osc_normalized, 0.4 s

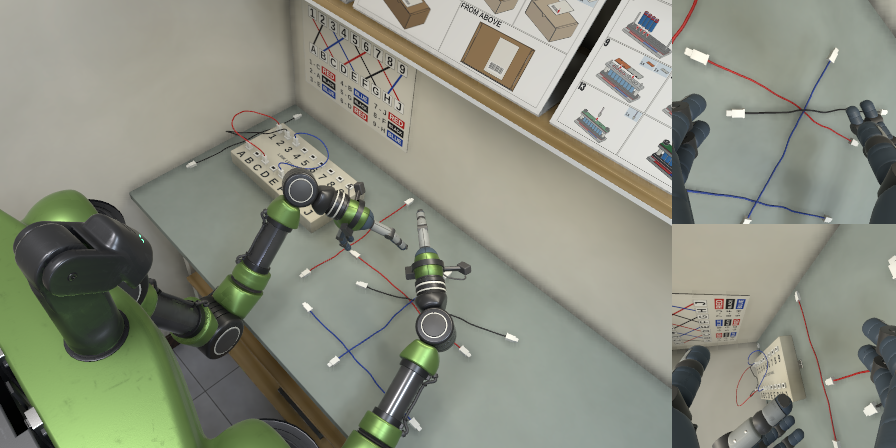R 701 79 176, 65 64 -41, -14 -43 -89, 122, tips 0 -70 145, 12 69 146, -12 68 146. L 633 167 153, 39 -23 -89, 39 -84 39, 122, tips 0 70 145, 12 -69 147, -12 -69 147. Base. Camera 9 -428 1218, 42 49 -76, 76 -65 0

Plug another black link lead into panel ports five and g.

[0.010, -0.207, -0.212, -0.566, -0.062, 0.371, -0.94, 0.000, 0.000, 0.000, 0.000, 0.000, 0.000, 0.000, 0.000, 0.000, 0.008, -0.151, -0.192, 0.067, 0.162, -0.037, -0.93, 0.000, 0.000, 0.000, 0.000, 0.000, 0.000, 0.000, 0.000, 0.000, 0.000, 0.000, 0.000]
